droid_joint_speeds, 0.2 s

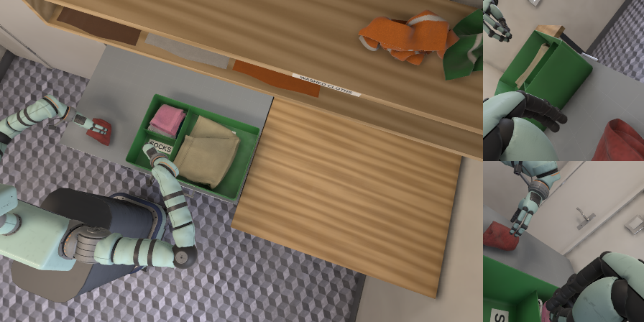R joints 25 87 -9 122 123 -50 -12, 457 -245 973, 17 26 -95, 52 79 31, 0, tips 10 36 103, 18 41 105, 3 42 106. L joints 54 43 -35 105 109 -86 -12, 481 67 871, 8 -10 -99, 2 100 -9, 68, tips 13 1 105, 18 -80 106, 3 -79 106. Torso joints 189. Base. Camera 322 -680 2073, 19 7 -98, 34 -94 0

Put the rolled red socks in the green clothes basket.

[0.00, -0.01, -0.01, 0.00, -0.01, 0.00, 0.00, 1.00, 0.000, 0.000, 0.000, 0.000, 0.000, 0.000, 0.000, 0.000, 0.000, -0.12, 0.12, 0.21, 0.06, 0.21, 0.00, -0.15, 0.00, 0.000, 0.015, -0.004, 0.000, -0.016, -0.004, 0.000, -0.017, -0.002, 0.003, 0.000, 0.000, 0.00]
